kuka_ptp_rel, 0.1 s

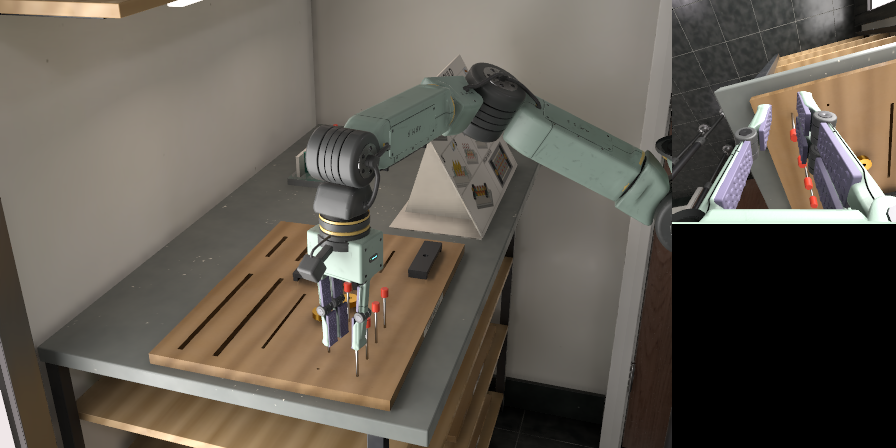R joints 19 118 -96 76 -61 91 3, 769 208 120, 1 0 -100, 80 -60 0, 24. Torso joints 617. Base. Camera 793 1099 690, -1 -91 -42, -100 3 -3

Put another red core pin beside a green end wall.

PTP_REL {A1 2.05, A2 -1.80, A3 2.80, A4 2.09, A5 -2.12, A6 1.54, A7 -3.31}
